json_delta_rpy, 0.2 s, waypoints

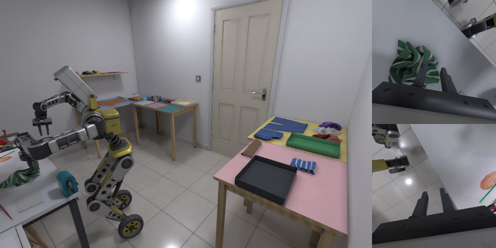R 379 -232 912, 8 0 -100, 100 4 8, 30. L 429 78 797, 0 0 -100, -71 70 0, 32. Base. Camera 112 1410 1429, -48 -81 -34, -85 52 -2

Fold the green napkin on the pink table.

{"right": {"position": {"x": -0.2, "y": -0.1, "z": 0.0}}, "left": {"position": {"x": 10.6, "y": 2.2, "z": 8.5}, "rotation": {"roll": 0.0, "pitch": 0.0, "yaw": 4.7}}}
